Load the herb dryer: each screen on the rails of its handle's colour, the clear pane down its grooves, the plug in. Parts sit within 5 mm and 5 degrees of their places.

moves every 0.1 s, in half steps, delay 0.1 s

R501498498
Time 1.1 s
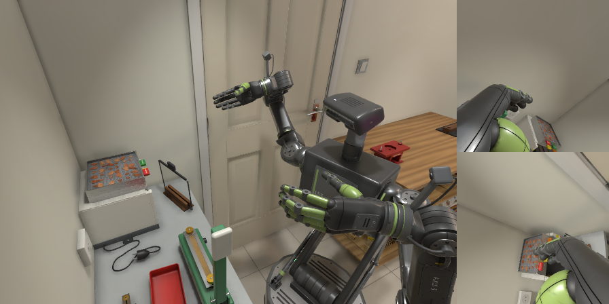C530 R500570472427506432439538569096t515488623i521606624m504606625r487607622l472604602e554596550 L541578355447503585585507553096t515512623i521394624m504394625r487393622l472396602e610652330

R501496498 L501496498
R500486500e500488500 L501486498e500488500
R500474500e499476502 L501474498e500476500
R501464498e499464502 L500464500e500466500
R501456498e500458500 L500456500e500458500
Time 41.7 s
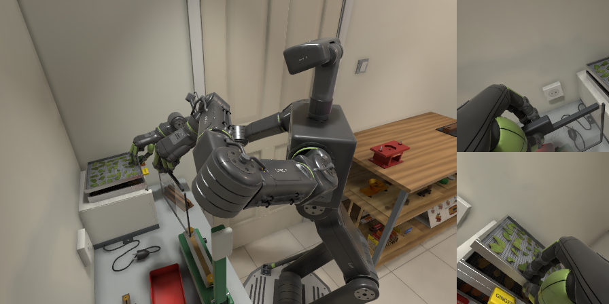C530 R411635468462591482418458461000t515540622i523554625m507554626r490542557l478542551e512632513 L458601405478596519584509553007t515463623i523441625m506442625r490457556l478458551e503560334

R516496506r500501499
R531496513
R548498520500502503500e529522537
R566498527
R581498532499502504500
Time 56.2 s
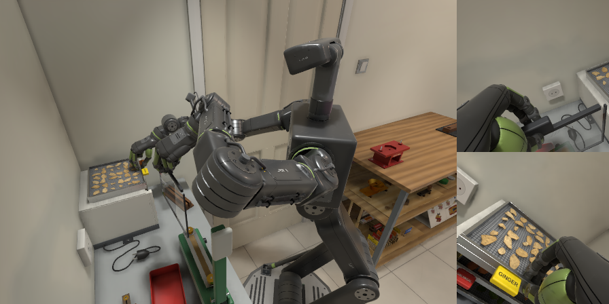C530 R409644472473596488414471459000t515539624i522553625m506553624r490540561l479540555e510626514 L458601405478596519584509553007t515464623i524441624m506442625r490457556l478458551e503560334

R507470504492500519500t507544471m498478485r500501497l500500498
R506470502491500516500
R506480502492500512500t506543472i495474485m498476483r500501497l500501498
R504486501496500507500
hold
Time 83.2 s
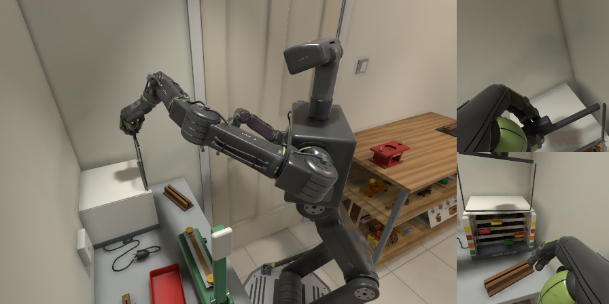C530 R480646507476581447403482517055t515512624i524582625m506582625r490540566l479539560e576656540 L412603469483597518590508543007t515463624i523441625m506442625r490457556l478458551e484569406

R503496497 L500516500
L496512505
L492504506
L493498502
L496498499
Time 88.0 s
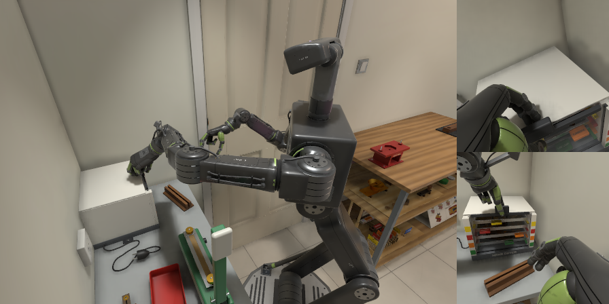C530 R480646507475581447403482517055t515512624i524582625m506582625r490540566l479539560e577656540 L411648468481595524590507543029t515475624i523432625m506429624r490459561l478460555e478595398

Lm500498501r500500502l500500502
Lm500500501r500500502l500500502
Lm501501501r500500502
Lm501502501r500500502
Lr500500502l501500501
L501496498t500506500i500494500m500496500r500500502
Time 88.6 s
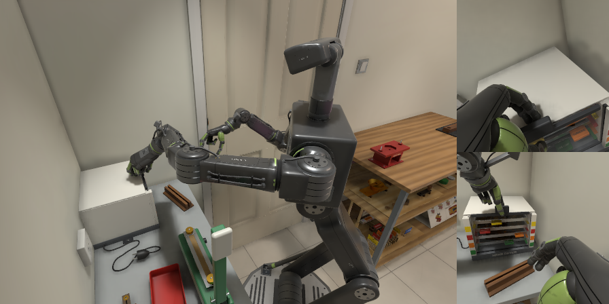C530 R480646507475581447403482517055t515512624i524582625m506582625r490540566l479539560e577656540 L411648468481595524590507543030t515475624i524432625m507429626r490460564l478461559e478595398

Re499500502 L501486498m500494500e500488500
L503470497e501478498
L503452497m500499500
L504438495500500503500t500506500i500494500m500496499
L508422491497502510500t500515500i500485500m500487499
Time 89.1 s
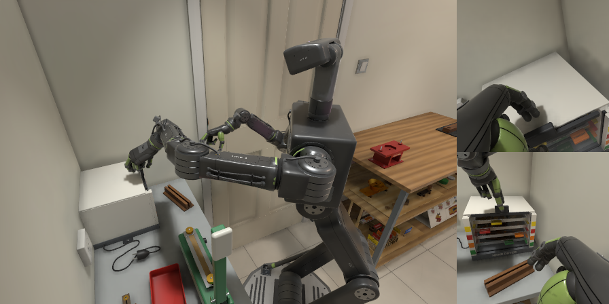C530 R480646507475581447403482517055t515512624i524582625m506582625r490540566l479539560e576656540 L411639468480595524590508543043t515482624i524425625m507423625r490460566l479461559e478589398

L511412483493502518500m500487500
L515404479491502526500e505444475
L519402477488502529500i500497500
L526402475487502531500
L531406476488502529500
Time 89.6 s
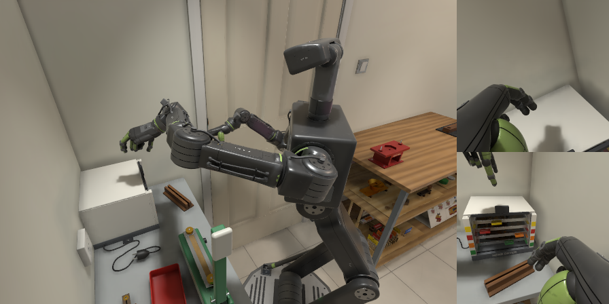C530 R480646507475581447403482517055t515512624i524582625m506582625r490540566l479539560e576656540 L415614463459590516586533539070t515496624i524411625m507411625r490460566l479461559e479575391

L536410476488502529500e514448478
L541410477488502532500e517446480
L545412478488502532500e518450481
L548416478488502529500e520452483
L549418479488502529500e523452483
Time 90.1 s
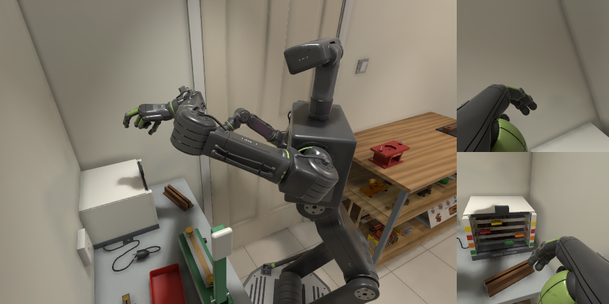C530 R480646507476581447403482517055t515512624i524582625m506582625r490540566l479539560e577656540 L425590457434575508573560533070t515496624i524411625m507411625r490460566l479461559e483561384

L549422479488502529500e524454487
L545432481489502525500
L537442484490502521500
L528458489493500515500
L518474491497500510500
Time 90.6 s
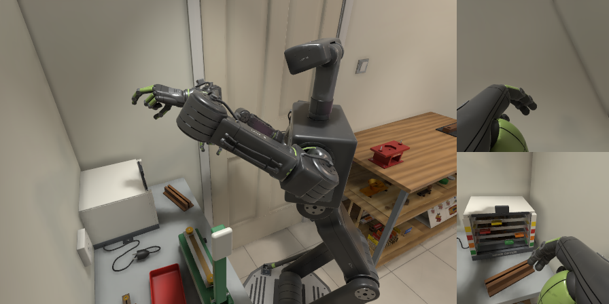C530 R480646507475581447403482517055t515512624i524582625m506582625r490540566l479539560e576656540 L435572452420559503558577525070t515496624i524411625m507411625r490460566l479461559e489551381

L510486495
hold
L503498497
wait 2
L503498497
B500502503
B498508513
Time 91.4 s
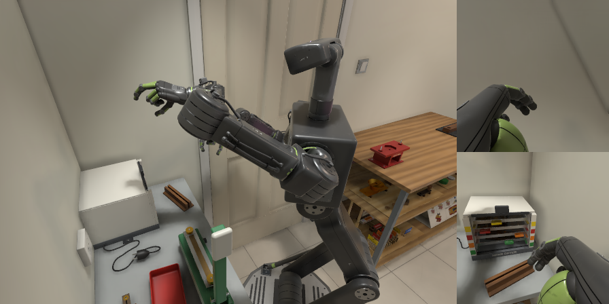C530 R480646507475581447403482517055t515512624i524582625m506582625r490540566l479539560e576656540 L436571452419558503557579525070t515496624i524411625m507411625r490460566l479461559e489551380

B496516527
B493524541
B491531552
B490537561
B489540568
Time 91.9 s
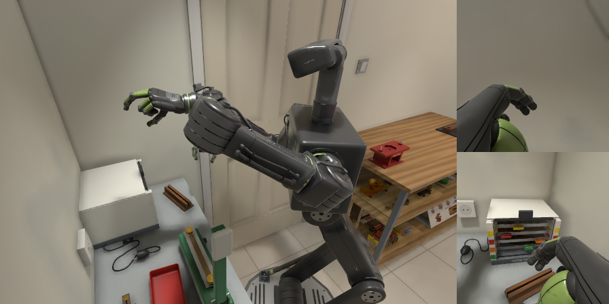C530 R472646480483581444402482503055t515512624i524582625m506582625r490540566l479539560e560656524 L435571420419558492553578532070t515496624i524411625m507411625r490460566l479461559e501551351

B487542573
B486543574
B487542572
B488539567
B490535560
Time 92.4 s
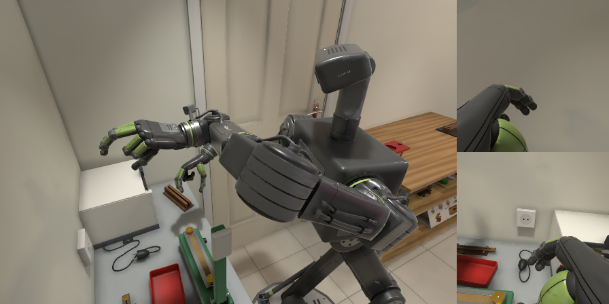C530 R467646427499581442404482477055t515512624i524582625m506582625r490540566l479539560e540656493 L448570359424558470542578546070t515496624i524411625m507411625r490460566l479461559e529550312

B492530551
B494523539
B496515526
B498507512
hold
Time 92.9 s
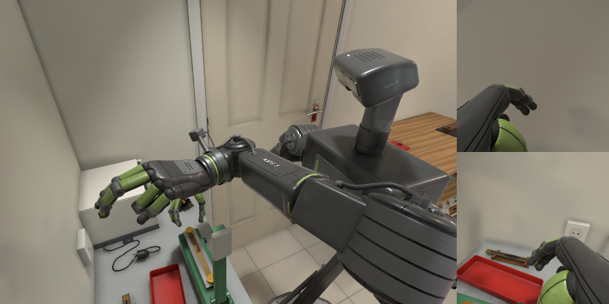C530 R471646396508582443409482462055t515512624i524582625m506582625r490540566l479539560e533656476 L463571325429558459534578552070t515496624i524411625m507411625r490460566l479461559e546551295

hold
hold
hold
hold
hold
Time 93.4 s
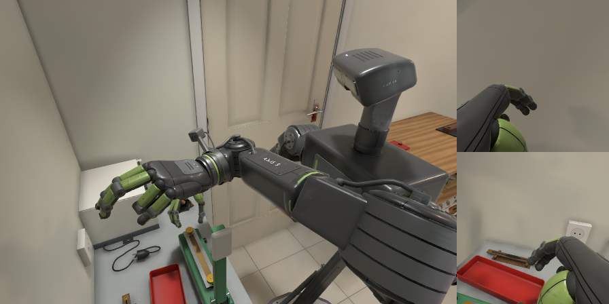C530 R470646397508581442409482462055t515512624i524582625m506582625r490540566l479539560e533656477 L462571327430558459535578551070t515496624i524411625m507411625r490460566l479461559e546551295

hold
hold
R497500500500506500500 L503498500
R491504498498512499500
R484508494498520499500
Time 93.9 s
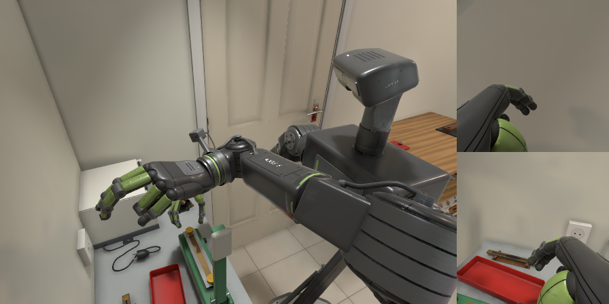C530 R469646397506581442408482465055t515512624i524582625m506582625r490540566l479539560e534656476 L462571327430558459535579551070t515496624i524411625m507411625r490460566l479461559e546551295

R478510495500528497500
R474512494498532496500
R471512494498534496500
R470514495500536497500
R470514495500536497500
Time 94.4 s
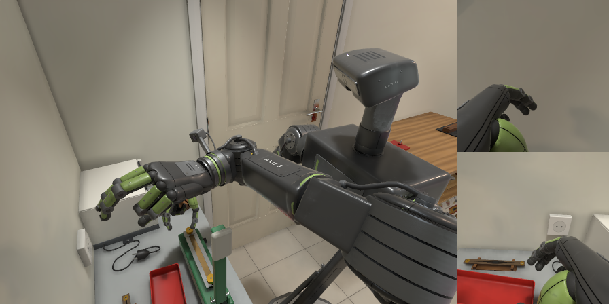C530 R461650396493580441401485492055t515512624i524582625m506582625r490540566l479539560e534662467 L462571327430558459535579551070t515496624i524411625m507411625r490460566l479461559e546551295

R470514495498534496500
R471516497498536496500
R470518495500536497500
R469520497500536497500
R470520498498534499500
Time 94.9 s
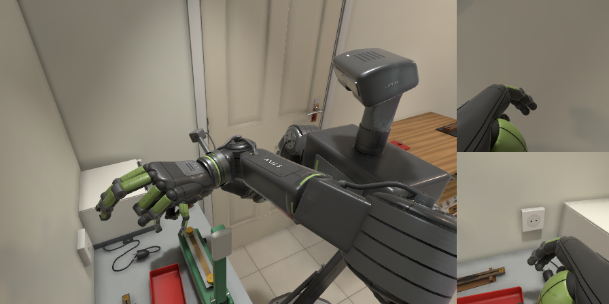C530 R452655396476580445404489525055t515512624i524582625m506582625r490540566l479539560e534666454 L462571327430558459535579551070t515496624i524411625m507411625r490460566l479461559e546551295

R470520498498534499500
R470522498498536496500
R470524498498536496500
R470526501498536496500e486498467
R469530502500534497500e477492483
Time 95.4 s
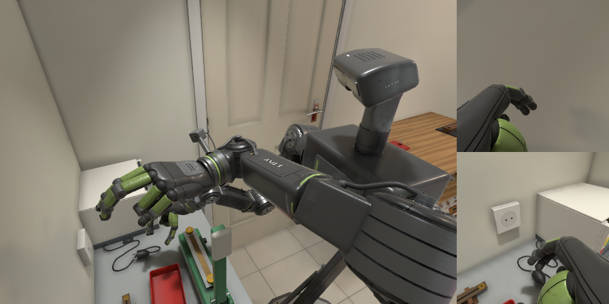C530 R442662396462580454417493556055t515512624i524582625m506582625r490540566l479539560e533668441 L462571327430558459535579551070t515496624i524411625m507411625r490460566l479461559e546551295

R469532505500534497500e472490487
R469534505498536496500e472488484
R468534507498536496500e470486483
R469538505498534496500e469484484
R469542508498534496500e465482489
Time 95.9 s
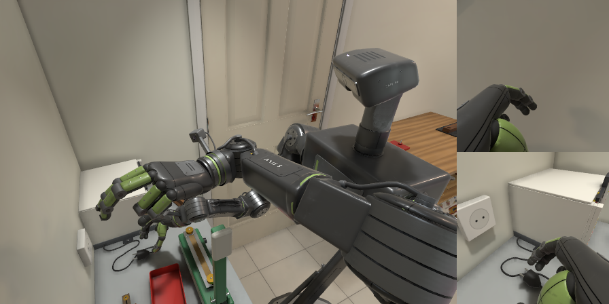C530 R433672398452581467440497580055t515512624i524582625m506582625r490540566l479539560e525665437 L462571327430558459535579551070t515496624i524411625m507411625r490460566l479461559e546551295

R471544512500534497500e467480483
R471542512500532497500e468480478
R475538510498530496500e468480478
R482528509498522499500e473482485
R488516505498514499500e481486492
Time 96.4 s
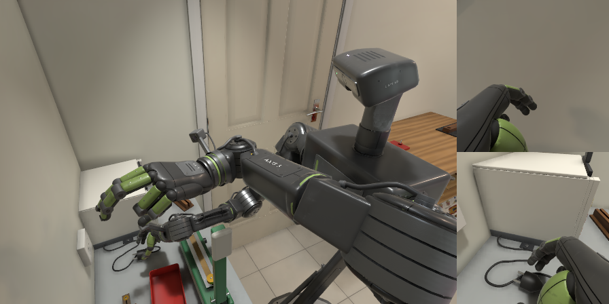C530 R425684402447583481466500594055t515512624i524582625m506582625r490540566l479539560e517660433 L462571326430558459535578551070t515496624i524411625m507411625r490460566l479461559e546550295

R495506503
R500500503500502500500
hold
hold
R500506506t500505500i500495500m500495500
R497516510500502500500t500508500i500497500m500497500l500500499
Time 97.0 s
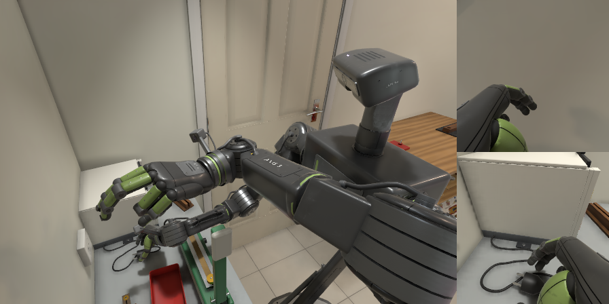C530 R423686402446583483470500595055t515512624i524582625m506582625r490540566l479539560e516659433 L462571327430558459535579551070t515496624i524411625m507411625r490460566l479461559e546550295

R494524516t500504500i500496500m500496500l500499500
R494530519t500510499i500495499m500495499r500500499l500500499
R497532516t500499500i500499500m500499500r499500500l500500501
R499526507500502500500
R500520503i500501500r500500501
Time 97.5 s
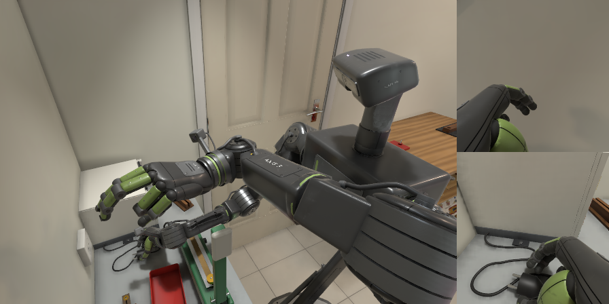C530 R422694407446583484471500596041t515520624i524577625m506576625r490540565l479539559e517660434 L462571327430558459535579551070t515496624i524411625m507411625r490460566l479461559e546550295

R500516500500500500500
R501508498
hold
R503500500t500501500
Ri500499500m500498500
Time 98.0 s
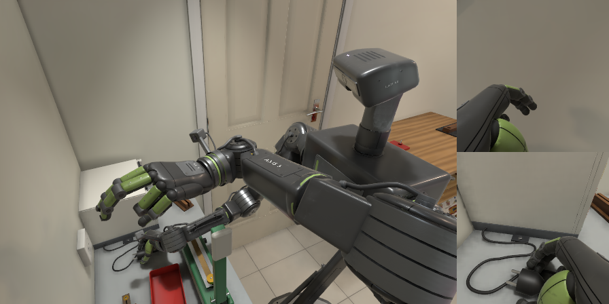C530 R421697407446583484472500596045t515517624i524577625m507578625r490540566l479539560e517660433 L462571327430558459535579551070t515496624i524411625m507411625r490460566l479461559e546550295

Rt500504500i500496500m500495500
Rt500507499i500497500m500496499r500500499l500500499
Rt500503500m500496500r500500499
Rt500509499i500496500m499495499
Rt500498500i500501500m499500500r500500501
Rt500506499i500497500m499496499r500500499
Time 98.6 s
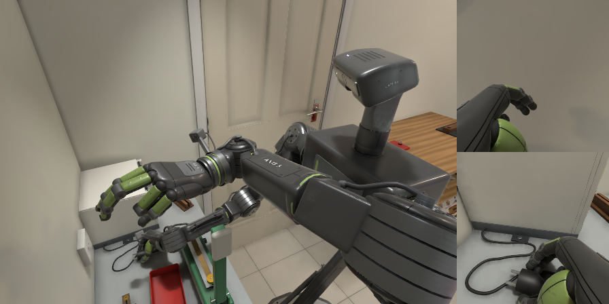C530 R422698407447583484472500596035t515523624i524573625m506573625r490540566l478539559e518660433 L462571327430558459535578551070t515496624i524411625m507411625r490460566l479461559e546551295

Rt501515496i499492498m500493498r500500497l501500497
Rt502526492i498486497m500487496
Rr500500497
Rt503524493i499486497m500489497r500500497l501500498
Ri499486497m500489497l501500498
